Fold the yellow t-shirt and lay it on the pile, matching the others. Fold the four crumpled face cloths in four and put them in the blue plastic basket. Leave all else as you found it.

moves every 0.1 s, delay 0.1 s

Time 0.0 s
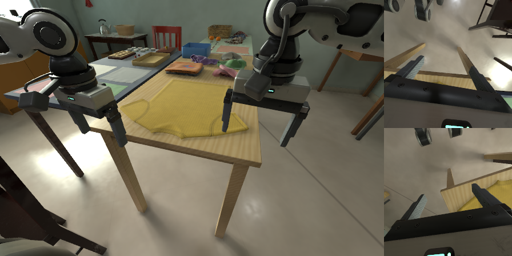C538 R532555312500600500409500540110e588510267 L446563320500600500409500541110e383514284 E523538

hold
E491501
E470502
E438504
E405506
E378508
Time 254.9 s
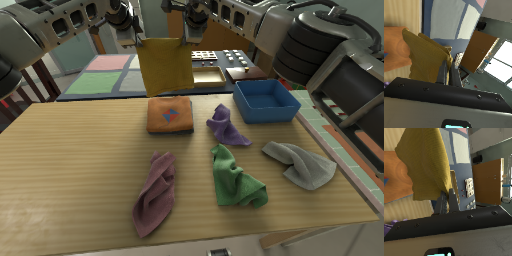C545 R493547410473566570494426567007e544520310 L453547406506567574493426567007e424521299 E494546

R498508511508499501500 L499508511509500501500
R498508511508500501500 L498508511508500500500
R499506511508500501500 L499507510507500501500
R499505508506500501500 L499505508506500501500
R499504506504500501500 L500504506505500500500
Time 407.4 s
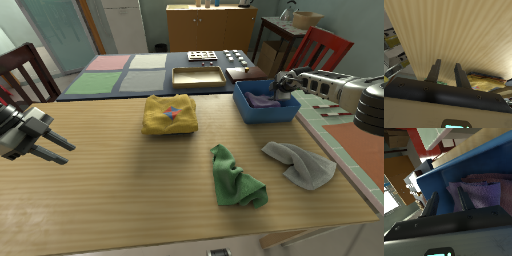C545 R596603407507573568492568427046e587542301 L415588311542591503494500600033e369531241 E494546

R498501503503500499500
R497501505503500500500
R496502506503500500500
R496501506504500500500
R497501506504500500500
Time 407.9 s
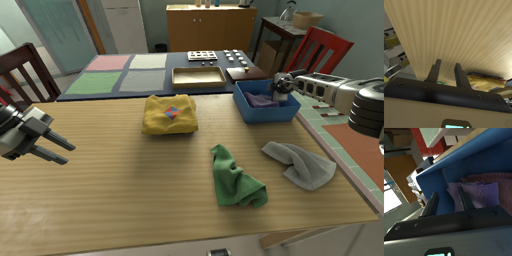C545 R594604409508570571492572431046e586544302 L415588311542591503494500600033e369531241 E494546

R496501506503500500500
R496501505502500500500
R498501504502500499500
hold
hold
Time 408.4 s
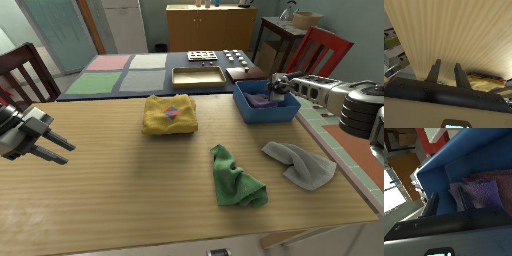C545 R593604412508566575493575435046e583545303 L415588311542591503494500600033e369531241 E494546

hold
hold
R501495500499500501500
R501489499498500501500
R501485498497500500500
R502483497496500500500
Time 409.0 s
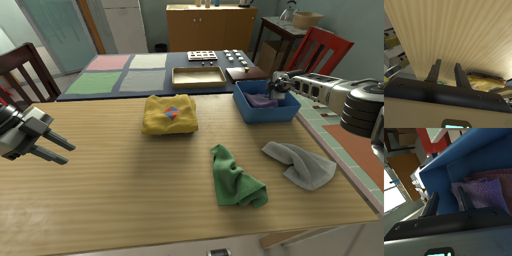C545 R593602412508567574492574434046e584544302 L415588310542591502494500600033e369531241 E494546

R502483495495500500500
R500485493495499501497
R500486490494497501500
R500485487493496500497
R499485485492495500500
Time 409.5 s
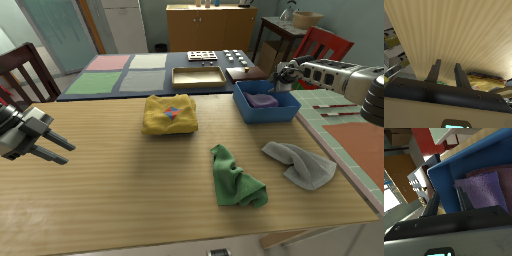C545 R593594409506573568493568427043e589537301 L415588310542591502494500600033e369531241 E494546

R499486484492495500500
R499487483492495500500
R500488483493495500495
R499490484493495501500
R499492486494495500500
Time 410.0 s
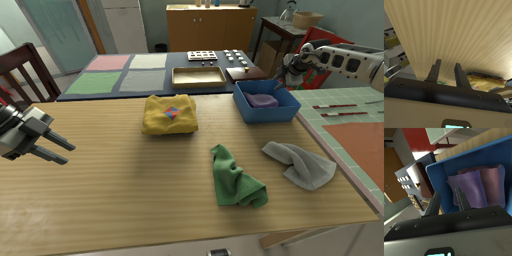C545 R593586400501582557501557418037e596530297 L415588310542591502494500600033e369531241 E494546

R500493488495496500500
R500495491496497500500
R500498495
hold
R500500500
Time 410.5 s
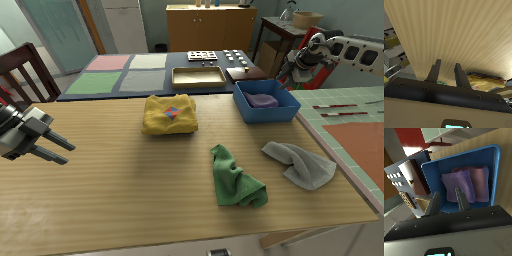C545 R593583394497587550506550414037e599528295 L415588310542591502494500600033e369531241 E494546

hold
R499500500
R497499495499497499500
R494498489497494498500
R492497484496491496500
R490497481496489495500e510491490
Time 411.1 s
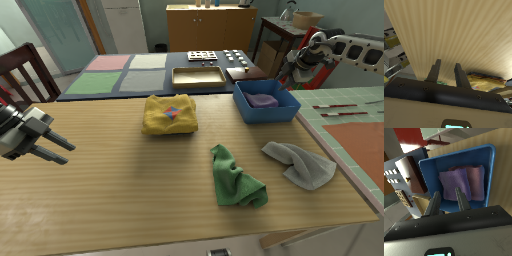C545 R591582391496588547512548413037e600527294 L415588310542591502494500600033e369531241 E494546

R487497478496488495500e510489491
R486497475495486495500e510491490
R484497473494485494500e510495489
R484497472494484494500e509497491
R484497472494483494500e507496493
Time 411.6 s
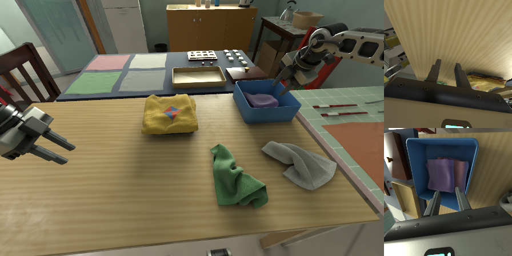C545 R583580378495592538539537416037e605523289 L415587310542591502494500600033e369531241 E494546

R483497472494483494500e506495493
R483498471494484494500e506494492
R483498471495484494500
R482498471495483494500
R482498471495483495500
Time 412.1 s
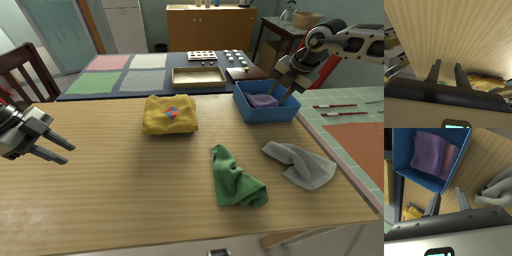C545 R574579362495596527567523430037e609520284 L415588310542591502494500600033e369531241 E494546

R481498470495483495500
R481498469495484495500
R481498469495484495500
R481499470495483495500
R481500471496484496500
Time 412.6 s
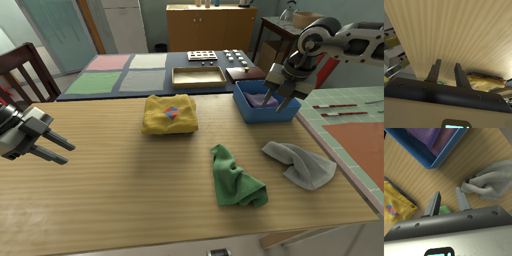C545 R563578346498599517588510453037e611518282 L415588310542591502494500600033e369531241 E494546

R480500472497485497500
R481501472497485498500
R480502472497484498500e498495501
R479503471497483498500
R478504471497482498500
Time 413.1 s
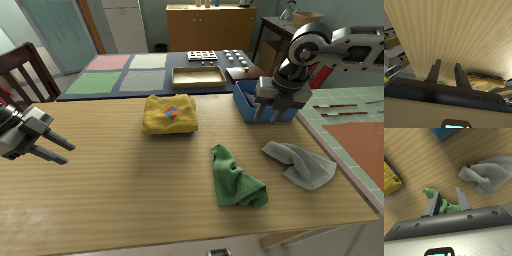C545 R552578331500599511598503481037e610517282 L415587310542591502494500600033e369531241 E494546

R479505472497482499500
R479506472497482499500
R479506472498482499500
R479506473498482500500
R479507474497482500500
